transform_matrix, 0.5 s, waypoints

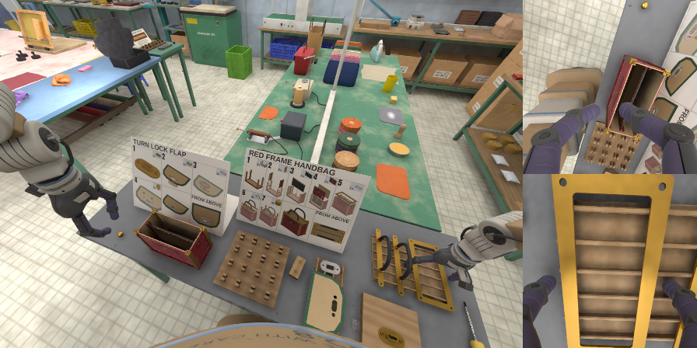R 297 -562 20, 0 0 -100, 32 95 0, 116, tips 0 -67 146, 0 66 146. L 328 364 300, -1 0 -100, 100 0 -1, 20, tips 0 18 146, 0 -18 147. Base. Head 0 48. Camera 94 -1 734, 67 0 -74, 0 -100 0
right matrix: -0.946 0.324 -0.001 0.297 0.324 0.946 -0.001 -0.562 0.000 -0.001 -1.000 0.020; gripper: 0.116; thumb: 0.000 -0.067 0.146; index: 0.000 0.066 0.146
left matrix: 0.001 1.000 -0.006 0.328 1.000 -0.001 0.000 0.364 0.000 -0.006 -1.000 0.300; gripper: 0.020; thumb: 0.000 0.018 0.146; index: 0.000 -0.018 0.147
base: 0.000 0.000 0.000
head: -0.001 0.837

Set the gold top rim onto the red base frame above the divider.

right matrix: -0.946 0.325 0.001 0.296 0.325 0.946 -0.003 -0.562 -0.002 -0.003 -1.000 0.020; gripper: 0.101; thumb: 0.000 -0.060 0.146; index: 0.000 0.057 0.146
left thumb: 0.000 0.019 0.146; index: 0.000 -0.019 0.147
